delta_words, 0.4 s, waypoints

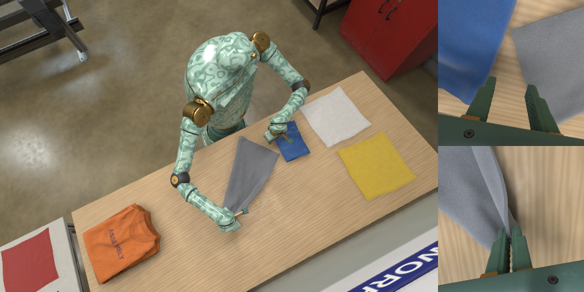R -49 1300 110, 11 98 15, 63 5 -78, 5. L 179 1272 513, 0 100 1, -86 1 -51, 40. Base. Camera 2189, -9 93 36, 100 9 0

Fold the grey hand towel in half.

R left 62 up 7 away 8 tipaway 3 ccw 1 tipright 3 open 2 L left 25 down 18 near 27 tipaway 0 B500500500
